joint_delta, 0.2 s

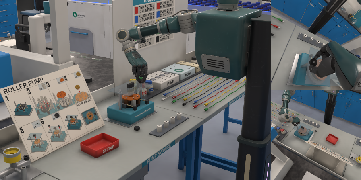R joints 82 29 -100 56 117 -102 -137, 545 -172 163, -1 0 -100, -96 27 1, 12, tips 18 29 124, 15 65 125, 6 45 63, -10 43 56, -22 41 51. Torso joints 787. Base. Camera -528 1342 768, 55 -76 -33, -81 -59 0

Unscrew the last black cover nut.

R495544510532546573640502t499499500i500501499m500499501r500500500l500500500 T501 B500500500
